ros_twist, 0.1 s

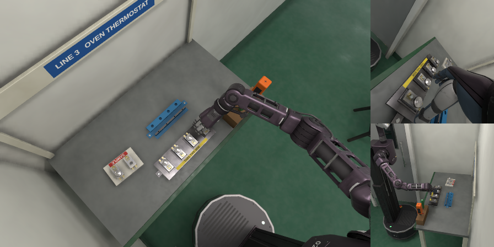R 551 -179 931, 14 -4 -99, 4 100 -3, 81, tips 13 -9 104, 17 89 104, 3 83 106, -11 82 103, -24 79 90. Base. Camera 450 136 1824, 18 -27 -95, -72 -69 6

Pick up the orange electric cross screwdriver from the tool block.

twist: {linear: {x: 0.000, y: 0.000, z: 0.000}, angular: {x: 0.00, y: 0.00, z: 0.00}}
gripper: {position: 0.081}
thumb: {thumb_x: 0.000, thumb_y: 0.000, thumb_z: 0.000}
index: {index_x: 0.000, index_y: 0.000, index_z: 0.000}
middle: {middle_x: 0.000, middle_y: 0.000, middle_z: 0.000}
ring: {ring_x: 0.000, ring_y: 0.000, ring_z: 0.000}
little: {little_x: 0.002, little_y: 0.027, little_z: -0.011}
cmd_vel: {linear: {x: 0.000, y: 0.000}, angular: {z: 0.00}}
